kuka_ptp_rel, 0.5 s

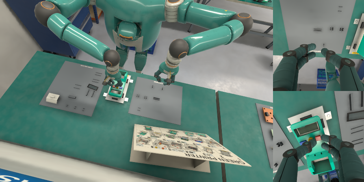R joints 115 37 -94 96 -80 73 6, 448 -5 78, -1 -3 -100, -26 -96 4, 10, tips 0 -13 145, 12 14 147, -12 14 147. L joints 105 86 -79 122 -77 84 -31, 411 261 168, 0 0 -100, 0 -100 0, 12, tips 0 15 146, 12 -14 147, -12 -14 147. Torso joints 441. Base. Camera 815 156 761, -46 -3 -89, -21 98 8

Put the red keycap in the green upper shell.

R: PTP_REL {A1 1.79, A2 0.58, A3 -0.38, A4 0.41, A5 1.64, A6 0.07, A7 -0.27}
R: GRIP(13.8)
R: SET_thumb({thumb_x 0.0, thumb_y -2.2, thumb_z 0.3})
L: PTP_REL {A1 0.13, A2 0.06, A3 0.08, A4 0.08, A5 0.06, A6 0.08, A7 0.07}
L: GRIP(12.0)
